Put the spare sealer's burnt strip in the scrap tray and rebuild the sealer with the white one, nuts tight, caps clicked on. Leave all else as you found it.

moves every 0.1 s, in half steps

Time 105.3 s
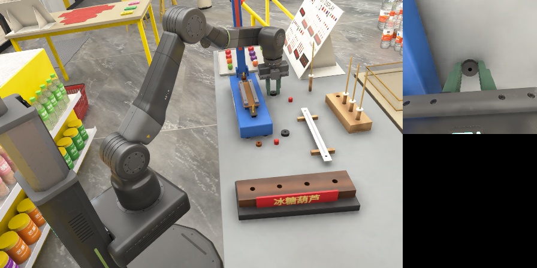C537 R549665522501600500600499502027e476569478

hold
hold
hold
R499498499
R499490499
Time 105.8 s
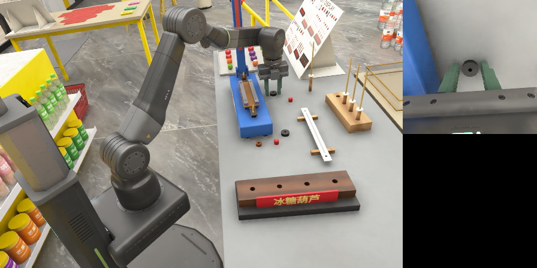C537 R549665522500600500600500503037e476569478

R499476499
R494450500
R490422502
R473404505
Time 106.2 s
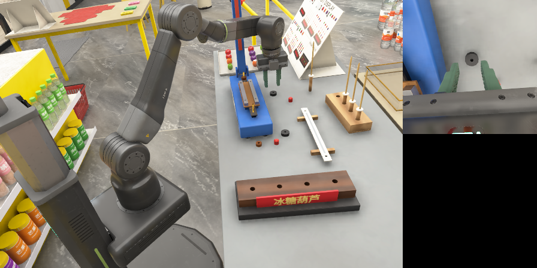C537 R547653522500600500600500502037e473565476

R455404510
R436416517
R420436522
R410464524
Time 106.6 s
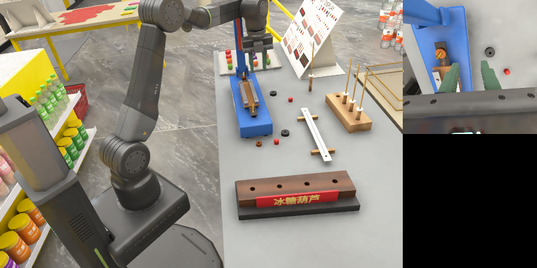C537 R533636526501600500600499503037e462557472

R412496522
R433524517
R466542507
R492546500
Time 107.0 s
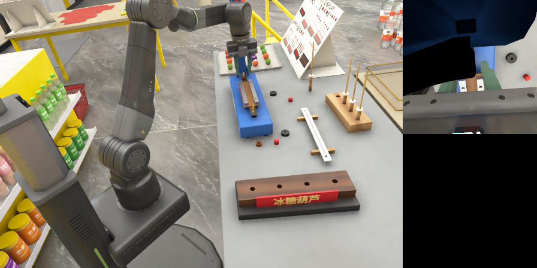C537 R521643530501600500600499502037e455553472

R499540499
R499528499
hold
hold
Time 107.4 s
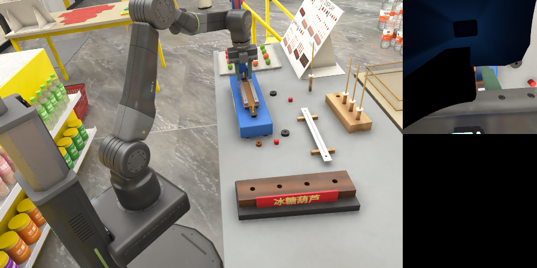C537 R521648530500600500600500503037e456554473

hold
hold
R499498499500500500463
hold
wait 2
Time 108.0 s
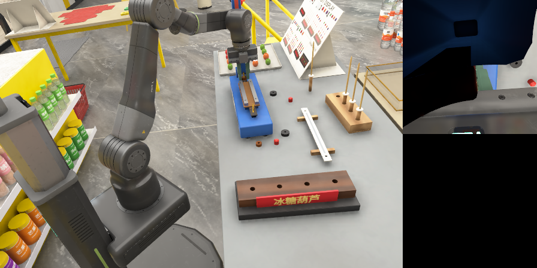C537 R521647530500600500600500503019e456554473

hold
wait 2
R499486499
R499470499
R499456499
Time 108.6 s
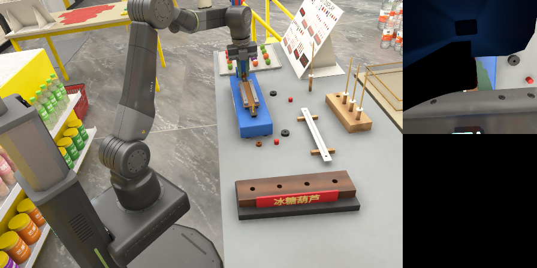C537 R521643530500600500600500503019e455554472

R499450499
R501446499
R506448497
R523468483
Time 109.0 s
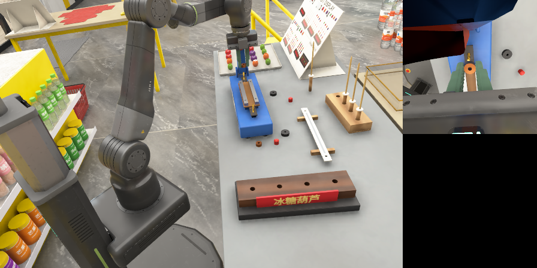C537 R522633529500600500600500503019e454552470

R547494470
R568520459
R574538454
R572554454
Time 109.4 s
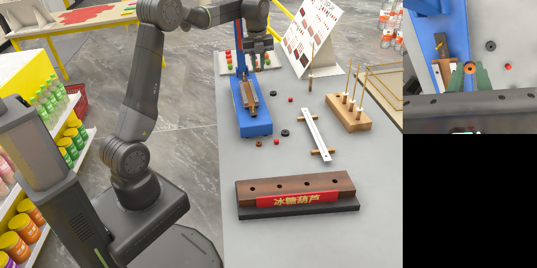C537 R537638520500600500600500503019e462555470

R566566458
R557580465
R544586473
R528580482
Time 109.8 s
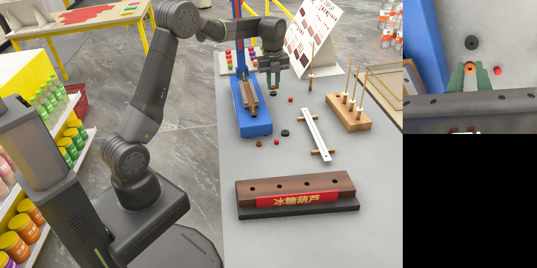C537 R548656514500600500600500503019e472562471

R514568488
R504548496
R499526499
R497508500
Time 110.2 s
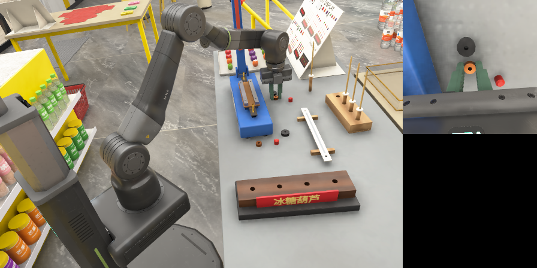C537 R550665513500600500600500503019e476566473

hold
hold
R499500499501500501540
R499500499500500500540
R499500499500500500540
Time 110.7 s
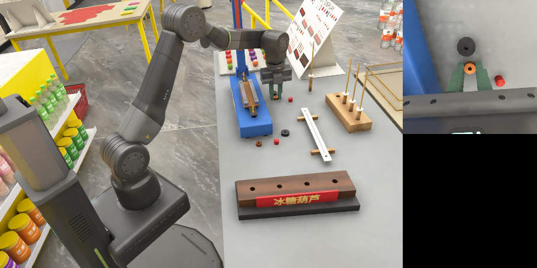C537 R550665513500600500600500502027e476566473

R497500500500500500540
hold
hold
hold
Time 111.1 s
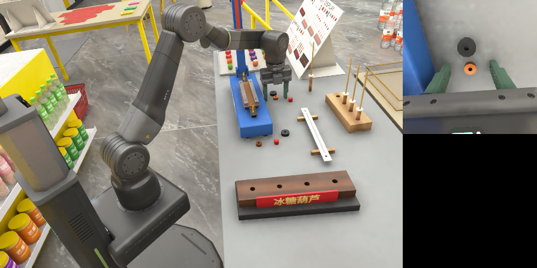C537 R549665513500600500600500502067e476566473

hold
R499490499
R499476499
R496450496
